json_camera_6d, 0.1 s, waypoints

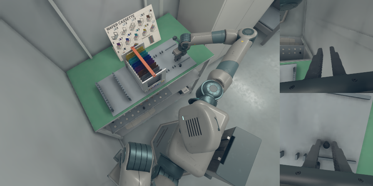R 314 -287 1228, 4 26 97, 84 -53 11, 31. L -83 300 589, -30 51 81, -59 57 -58, 20. Base. Camera 1948, -12 -37 -92
{"right": {"position": [0.314, -0.287, 1.228], "rotation": [-0.538, -0.809, 0.237, 0.842, -0.529, 0.105], "gripper": 0.031}, "left": {"position": [-0.083, 0.300, 0.589], "rotation": [0.753, 0.645, -0.132, -0.587, 0.567, -0.578], "gripper": 0.020}, "base": [0.000, 0.000, 0.000]}

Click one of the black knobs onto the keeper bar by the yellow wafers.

{"right": {"position": [0.314, -0.287, 1.228], "rotation": [-0.545, -0.803, 0.240, 0.837, -0.538, 0.102], "gripper": 0.000}, "left": {"position": [-0.083, 0.300, 0.589], "rotation": [0.753, 0.645, -0.130, -0.587, 0.569, -0.576], "gripper": 0.020}, "base": [0.000, -0.001, -0.001]}
